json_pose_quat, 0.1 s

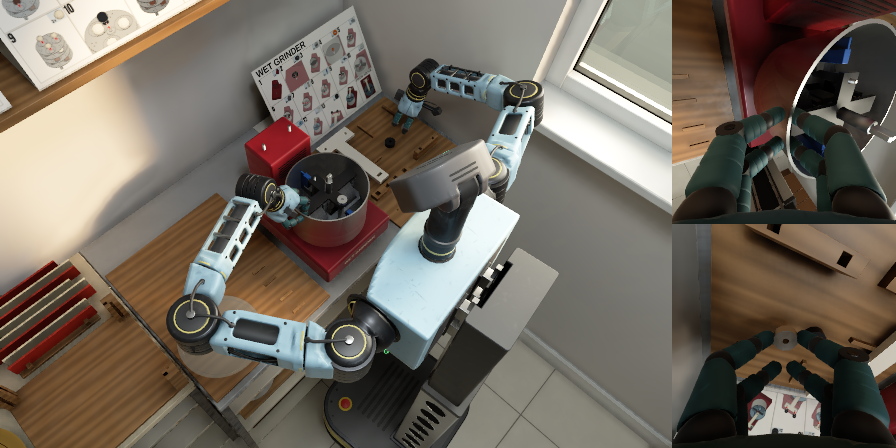R 451 -529 74, 19 5 -98, -28 96 0, 21, tips 19 -17 131, 19 20 131, -19 10 129, -19 -10 129. L 422 -12 213, -4 -46 -89, -8 -88 46, 0, tips 19 8 131, 19 -6 130, -19 -7 130, -19 7 130. Base. Camera -90 482 1311, 32 -41 -85, -78 -63 1
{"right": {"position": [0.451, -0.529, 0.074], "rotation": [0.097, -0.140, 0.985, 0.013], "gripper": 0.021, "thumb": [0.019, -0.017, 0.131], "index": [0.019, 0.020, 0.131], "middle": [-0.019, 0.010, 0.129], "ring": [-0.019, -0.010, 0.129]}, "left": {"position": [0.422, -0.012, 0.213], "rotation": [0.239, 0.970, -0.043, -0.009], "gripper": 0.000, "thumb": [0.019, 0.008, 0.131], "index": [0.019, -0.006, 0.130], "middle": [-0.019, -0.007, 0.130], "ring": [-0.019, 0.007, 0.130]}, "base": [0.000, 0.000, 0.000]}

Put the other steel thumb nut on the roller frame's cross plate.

{"right": {"position": [0.453, -0.473, 0.122], "rotation": [0.096, -0.161, 0.982, 0.016], "gripper": 0.006, "thumb": [0.019, -0.009, 0.128], "index": [0.019, 0.007, 0.126], "middle": [-0.019, 0.006, 0.127], "ring": [-0.019, -0.006, 0.127]}, "left": {"position": [0.422, -0.013, 0.214], "rotation": [0.243, 0.969, -0.042, -0.009], "thumb": [0.019, -0.012, 0.120], "index": [0.018, 0.020, 0.114], "middle": [-0.020, 0.019, 0.114], "ring": [-0.020, -0.023, 0.108]}}
